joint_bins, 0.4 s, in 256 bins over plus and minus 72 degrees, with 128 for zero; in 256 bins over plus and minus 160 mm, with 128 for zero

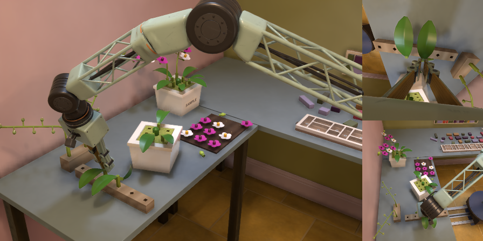R joints -23 63 62 -23 66 -56, 965 263 91, 1 -38 -93, 100 1 1, 9. Torso joints 160. Camera 65 1077 921, 51 -71 -49, -81 -59 1

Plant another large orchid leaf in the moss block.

128 127 128 128 129 127 0 128
